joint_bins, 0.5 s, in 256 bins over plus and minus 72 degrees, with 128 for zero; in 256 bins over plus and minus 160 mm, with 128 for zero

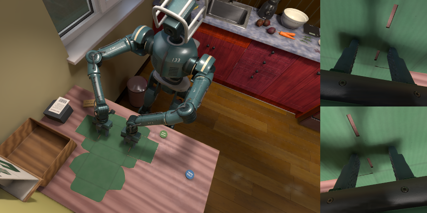R joints 86 28 -110 78 76 -54 49, 588 -149 18, 32 5 -95, -16 99 -1, 49. L joints 91 9 -120 76 78 -58 84, 557 39 18, 32 5 -95, -16 99 0, 50. Torso joints 442. Base. Camera 797 298 1047, -49 -20 -85, -52 85 9

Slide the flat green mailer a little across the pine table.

129 134 126 145 118 126 146 115 131 131 125 140 124 130 133 115 129 128 128 128
